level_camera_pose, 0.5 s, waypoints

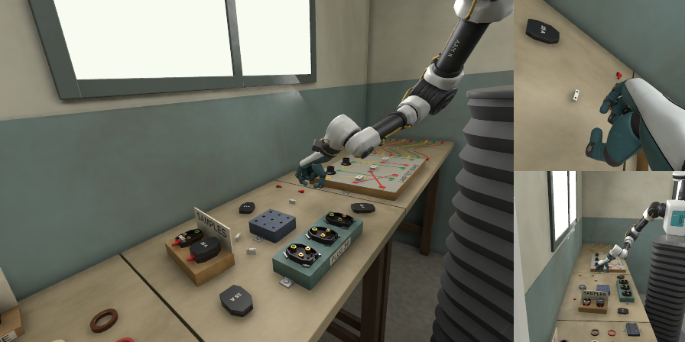R 154 318 777, 0 100 -1, -68 0 73, 13, tips 17 27 106, 17 67 108, 6 43 74, -10 40 66, -22 39 59. Base. Camera 375, -3 30 95, 100 9 0
R538580444500600499432500573013t500500500i500500500m500500500r500500500l500500500 B500500500

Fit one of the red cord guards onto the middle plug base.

R537584458500600500489500599014t500499500
